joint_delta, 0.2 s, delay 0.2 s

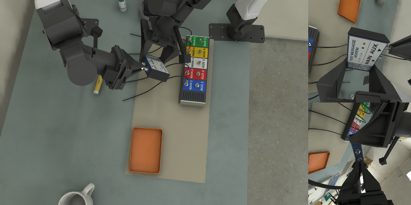R joints 28 0 97 46 43 7, 307 -24 226, 3 84 -54, -62 44 65, 8. L joints 65 -17 124 35 98 -112, 265 5 166, 38 -50 -78, -1 -85 53, 60. Camera 614 36 929, -29 -2 -96, -5 100 -1

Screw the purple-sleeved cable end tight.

R461506555480474958495 L500500500499500502490
